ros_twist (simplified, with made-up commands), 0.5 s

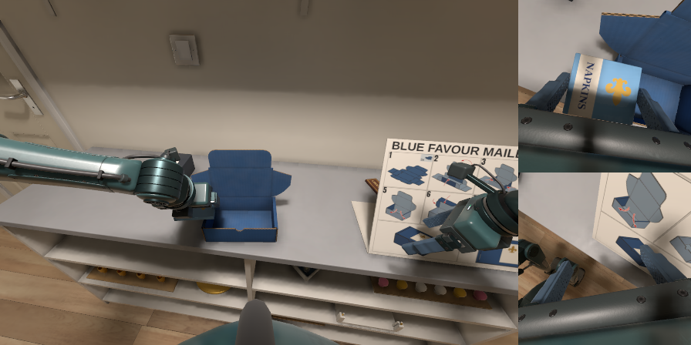R 351 -353 128, 34 25 -91, 59 -81 0, 99. L 461 158 113, 54 3 -84, 5 -100 -1, 98. Base. Camera 115 -1 488, 79 -1 -62, -1 -100 0

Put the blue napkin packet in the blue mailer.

right_twist: {linear: {x: 0.000, y: 0.000, z: 0.000}, angular: {x: 0.00, y: 0.00, z: 0.00}}
right_gripper: {position: 0.099}
left_twist: {linear: {x: 0.028, y: -0.210, z: -0.013}, angular: {x: 0.00, y: 0.00, z: -0.12}}
left_gripper: {position: 0.092}
cmd_vel: {linear: {x: 0.000, y: 0.000}, angular: {z: 0.000}}
